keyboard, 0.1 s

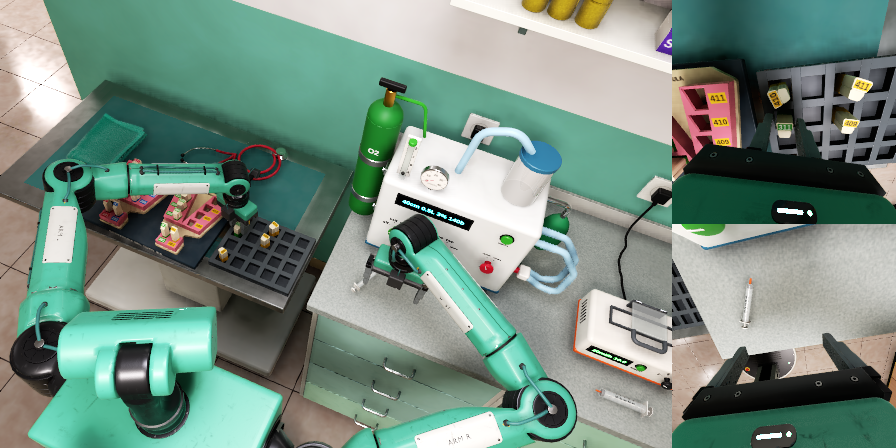R 236 992 542, 0 100 0, 93 0 -37, 110. L -150 1203 834, 0 100 -1, 79 0 -61, 33. Camera 1248, 9 81 58, 99 -11 0

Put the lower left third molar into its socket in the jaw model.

L> x15
